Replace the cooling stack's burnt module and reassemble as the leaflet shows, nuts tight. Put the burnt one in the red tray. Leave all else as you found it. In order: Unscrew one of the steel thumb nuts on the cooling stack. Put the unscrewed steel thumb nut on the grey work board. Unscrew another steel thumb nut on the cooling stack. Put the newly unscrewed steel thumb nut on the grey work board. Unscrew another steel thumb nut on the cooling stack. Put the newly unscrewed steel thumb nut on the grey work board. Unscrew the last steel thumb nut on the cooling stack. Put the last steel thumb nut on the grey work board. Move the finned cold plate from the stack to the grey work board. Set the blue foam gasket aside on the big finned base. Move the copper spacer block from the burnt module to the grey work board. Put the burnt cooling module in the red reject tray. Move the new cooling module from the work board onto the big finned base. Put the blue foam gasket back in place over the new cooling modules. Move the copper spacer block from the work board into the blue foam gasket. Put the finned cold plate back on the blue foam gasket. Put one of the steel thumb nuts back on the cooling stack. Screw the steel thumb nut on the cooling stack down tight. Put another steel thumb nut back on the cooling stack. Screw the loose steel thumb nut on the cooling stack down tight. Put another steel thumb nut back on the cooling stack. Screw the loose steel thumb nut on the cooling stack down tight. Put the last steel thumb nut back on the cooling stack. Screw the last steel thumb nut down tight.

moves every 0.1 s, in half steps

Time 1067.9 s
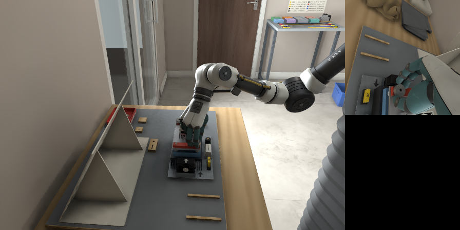C531 R520629417500600501458500409021t514528624i524565625m506563624r490541557l478541552e604599441

R502496498498440498500
R502496498500476498500
hold
R504496499500500500500
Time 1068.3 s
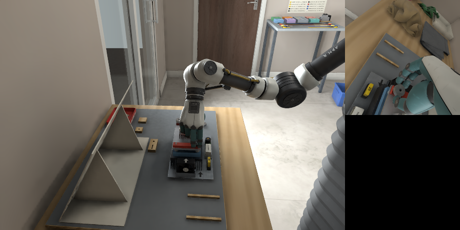C531 R519629417501600500483500401022t514528624i524565625m506563624r490541558l478541552e598595440

R504496499t501501500i500496500m501497501r500499508l501498507
R504496497500502500500
R502496498500504500500i500496500m500497501r500500507
R502498498500506502500t501504500i499500500m500500499
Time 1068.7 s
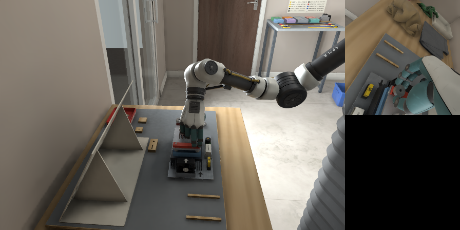C531 R520629417500600500482500402019t515527625i524562625m506561626r490540565l479539559e598595440

R504498499500512502500t501509498i499499499m500499498r500501499l500500499
R504498499502548500500r500500497l500500497
R504496497500590500500i500498499m500497499
R504496497500610500500t501508498i500497499m499496499r500500497l501501497
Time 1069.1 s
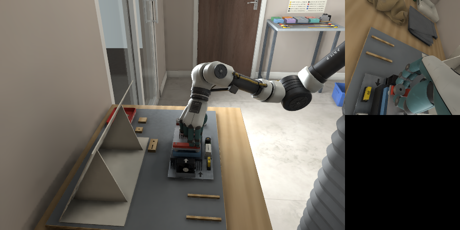C531 R520629417500600501459501409017t514530624i523562625m507562624r490540564l479539557e606600441

R504496497500614500500t501509497i500496499m499495498r500500497
R502496498500614502500t502510497i499496499m499493498l501501498
R502496498500612502500t502512497i499495499m500492497r500500497l500500498
R502496498502610500500l500500498
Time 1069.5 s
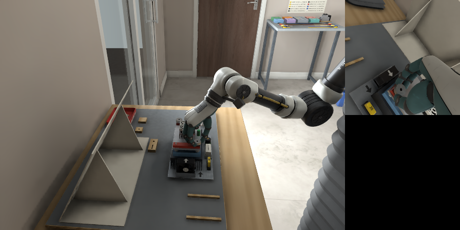C531 R520629417500600499403500477016t514531624i524561625m506562625r490540560l479540554e617608427

R502496498502610500500i499495499r500501497l500500498
R502496498502614500500l500501498
R502496498504612499500r500501498
R502496498504580499500
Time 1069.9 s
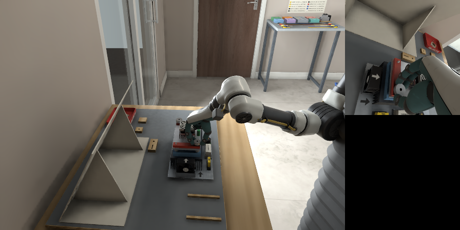C531 R520629417500600499415501553015t514531624i524561625m506562625r490541557l479541552e616607408

R502496498
R502496498502508500500r499501499l500501499
hold
R502496498500500500500t502510497
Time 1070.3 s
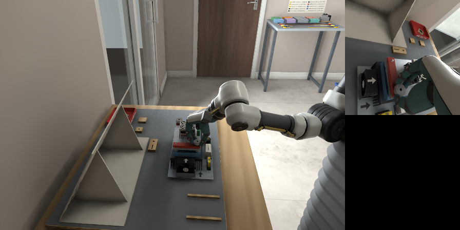C531 R520629417500600500424500566015t514531624i523561625m506562625r490542556l478542551e615605405

Rt502507498i499497499m500494498r500501499
Rt501506498m500495498
R504496497500498500500t501503499i500499499m500498499
R504496497500494500500t500499500i500501500m500501500r500499500
R502496500500466500500t500498500i500503500m500503500
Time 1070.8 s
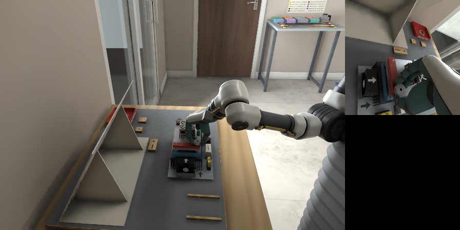C531 R520629417500600500421500562018t514530624i524562625m506564625r490542556l478542551e615605405

R502496500500430500500t500498500
R504496499500410500500
R502496500500404500500
R502496500500404502500i500501500r500500502l500499501
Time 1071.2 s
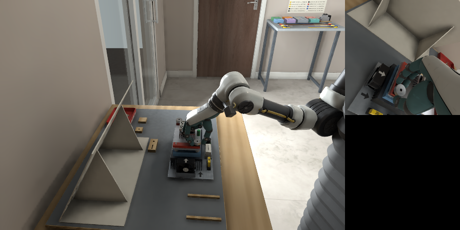C531 R520629417501600501400500503022t514528624i523564625m506565625r490541556l478542551e618608417

R502498500498404500500r500498502
R502496498498402500500r500499505l501497503
R502494498498402500500t501499500i500501500m500501500l501498505
R502496500498404500500r500500503
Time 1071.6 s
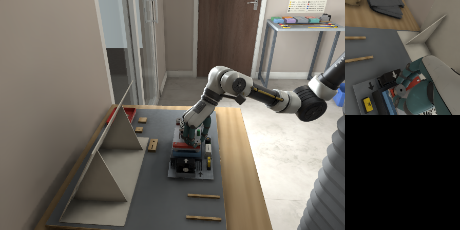C531 R520629417500600501422501438023t515528624i523565625m506566625r490540561l479539555e614606435

R502496500498402500500r500499503l500500503
R502496500498404500500r500500502l500500503
R502496498500406498500r500500502l500500502
R500494498500434498500r500500502
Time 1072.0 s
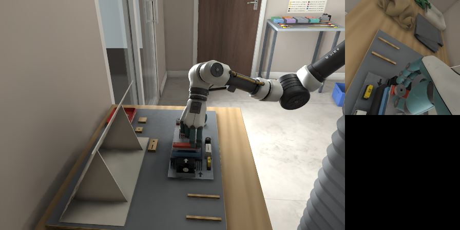C531 R520629417500600501477501403024t515527624i523566625m506566625r490540563l478539558e601597441

R502494498498470500500r500500502l501500501
R504496499r500500502
hold
Rl500500501
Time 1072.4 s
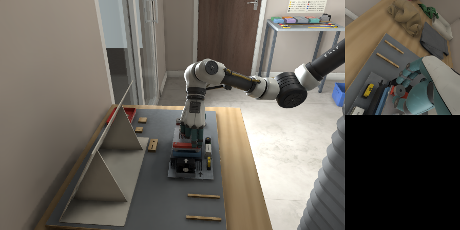C531 R520629417500600500483500401024t515527624i523566625m506566625r490540566l479539559e598595441

hold
Rt500504500i500497500m500495500
R502496498500502500500
R502496498500504500500i500497500
R502498500500506500500t500498500i500496500m500497500
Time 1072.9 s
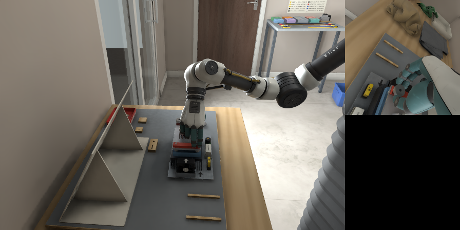C531 R520629417500600500482500402019t515529624i523563625m506562625r490540566l479539560e599595441

R504498497500522500500t499500500i500499500m500500501
R504498499502562500500t500506499m500498499l500500499
R502498500502598500500t501512498i499497499m500496498r500500498l500500497
R504496497500612500500t502515496i499495498m500494497r500500497l501500497
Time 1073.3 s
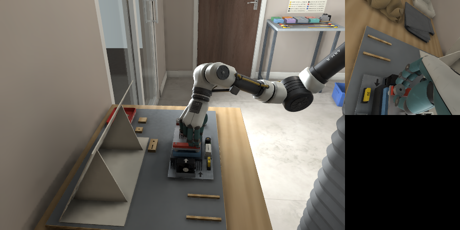C531 R519629417501600501445501417017t514530624i523562625m506561625r490540565l479539559e607601441

R503496495500614502500t503513496i499494498
R503496495500614502500t503513496i499492498m499492497r500500497l501501497
R501496496500610502500r500500497
R501496496502610500500
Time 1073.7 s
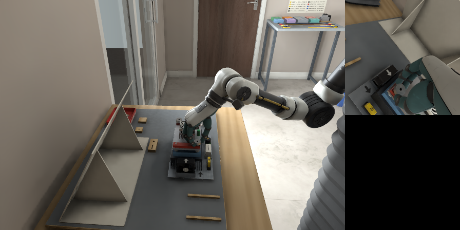C531 R520629417500600499404500473015t514531624i523562625m506561625r490540562l479540556e618608426

R501496496502612500500i499493498r500500497l500500498
R501496496502614500500
R501494496502604500500
R501494496502564500500r500501498l500501498
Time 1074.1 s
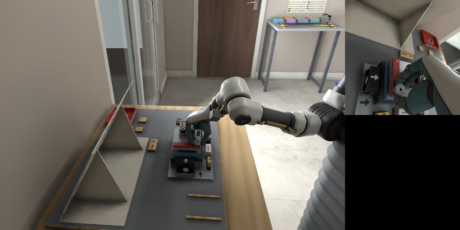C531 R520629417500600499417501556015t514531624i523562625m506560625r490540559l479540553e616606407

hold
R502494498502504500500
Rr499501499l500501499
hold
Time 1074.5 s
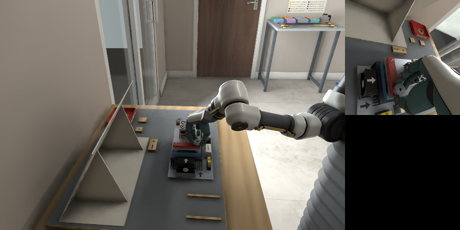C531 R520629417500600500424500565015t514531624i523562625m506560625r490541557l478542551e615605405

hold
Rm500494498r500501499
R501496496500498500500t501506499i500497499m500497499r500501500
R501496496500490500500t500499500i500501500m500501500r500499500
R502496498500458500500t500498500i500503500m500502500r500499500
R502496498500426500500t500497500i500503500m500503500
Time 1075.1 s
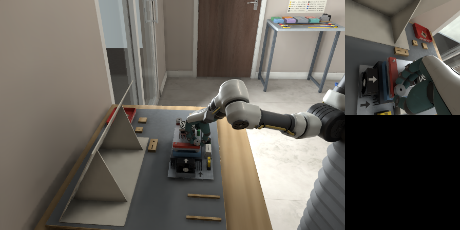C531 R520629417501600500417500556019t514529624i523563625m506562626r490541557l478542551e616606407

R502496500500408500500
R502496500498404500500i500501500
R502498500498404500500t500501500
R504498499498402500500t501501500m500502500r500500502l500499501
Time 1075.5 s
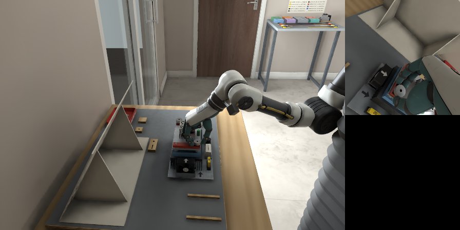C531 R520629417500600501400501491022t514527624i523565625m506564626r490541556l478542551e617608422

R504496499498404500500
R502496500498404500500l500499502
R502498500498404500500r500500502l501498503
R502498500500404498500i500501500l501498503
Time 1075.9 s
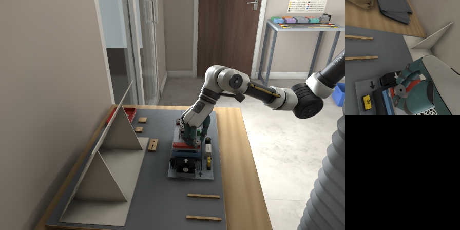C531 R520629417500600501430500429023t515528624i523565625m506566626r490541559l478540553e611604439

R502496500500404498500r500500502
R502496498498410498500r500500502l500500502
R502496500498442500500
Rr500500502
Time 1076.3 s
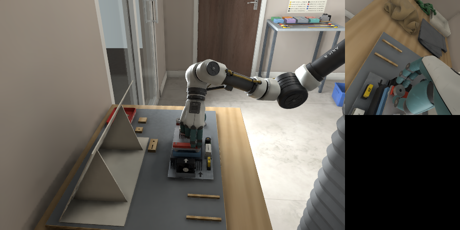C531 R520629417500600500479500402023t515528624i523566625m506566626r490540561l478539556e599596440

R504496499500496500500r500500502
hold
hold
R502496498500502498500t500505500i500495500m501494500r500500503l501500503
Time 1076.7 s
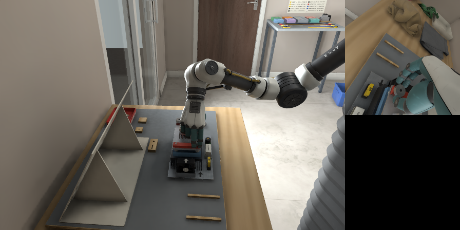C531 R520629417500600500483500401023t515528624i523566625m506566626r490540563l478539556e598595440

R502496498500504498500
R502498498500506500500t500499500i500495500
R502498500500512500500t500503499i500500499m500499499
R502498500502550500500t501509497i500498499m499497498r500500499l500500499
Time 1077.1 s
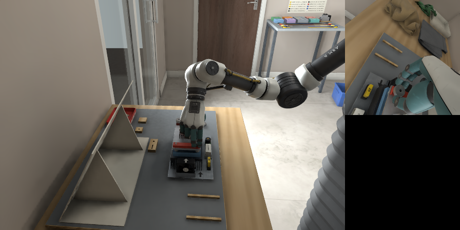C531 R520629417500600500478500402019t515528625i523561625m507562626r490540566l479539559e599596441

R502498500502590500500t501516496i499496498m499495497r500500497l500500497
R504496497500610502500t501513497
R504496497500614502500t502513497i499493498m500495498r500500497
R501496496500614502500r500500497l501501498
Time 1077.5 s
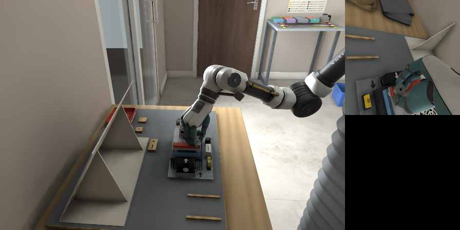C531 R520629417501600500426501433015t514532624i524562625m506561625r490540563l479539556e613605437

R501496496502612500500l501501498
R501496496502610500500t503512496r500500497l501501498
R501496496502612500500r500500497l500500498
R502496498502610500500
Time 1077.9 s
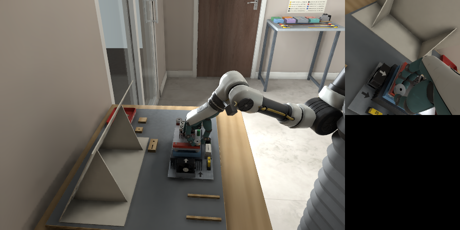C531 R520629417501600499400501507015t514532624i524562625m506561625r490540560l479540554e618608416

R500496498504610499500t504512497r500501497l500500498
R499494496504578499500
R501494496504534501500
Rr499501499l500501499
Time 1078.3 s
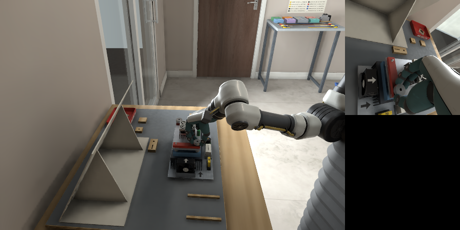C531 R520629417500600500424500565015t514531624i524562625m506561625r490541557l479540552e615605405

hold
Rt503510497i498495498m500496498r499501499
Rr500502499
hold
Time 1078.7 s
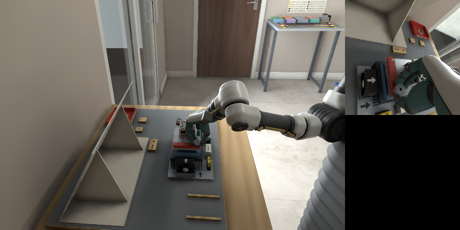C531 R520629417500600500424500565015t514531624i523562625m506561625r490542556l478541551e615605405

R499494496i499494498l500501500
hold
Rt504512496i499493498m500494498
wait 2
R499492496498498500500t502507498i499496499m500497499
R501492496498490500500t500501500i500499500m500499500
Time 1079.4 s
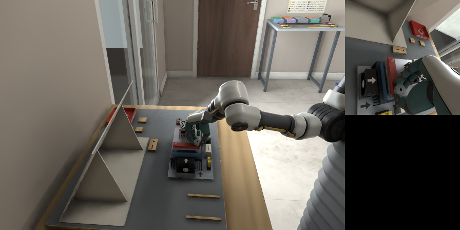C531 R520629417500600500424500565015t514531624i523562625m506561625r490543556l478542551e615605405

R502494498500458500500t500498500i500502500m500502500
R502494498500424500500t500498500i500503500m500503500
R502496498500408500500i500502500m500502499
R502496500500404500500i500500499
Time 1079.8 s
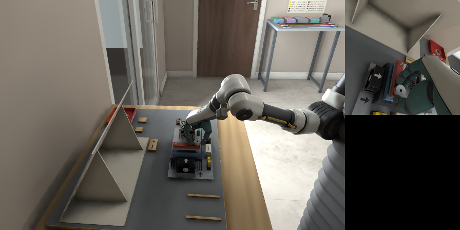C531 R520629416501600500403501526021t514529624i523565625m506564625r490543556l478542551e618608413

R502498500498404500500i500499500
R502498500498402500500
R502498500498402500500
R502496500498404500500
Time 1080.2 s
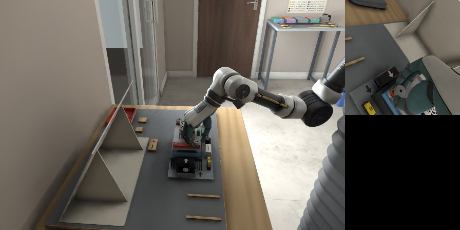C531 R520629416500600501410501457021t515528624i523564625m506564625r490543556l478542551e615607432

R502496500498404498500
R502496500498404498500
R500498500498404500500
R502498500498410500500
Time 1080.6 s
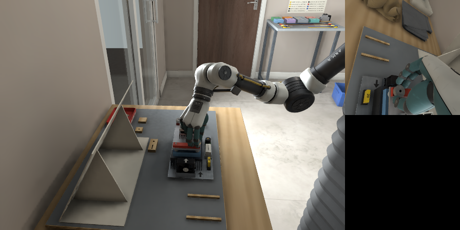C531 R520629416500600501458500409021t515528624i523564625m506564625r490543556l478542551e604599441

R502496498498440498500
R502494498t499502499
R504496497500496500500
R504496499
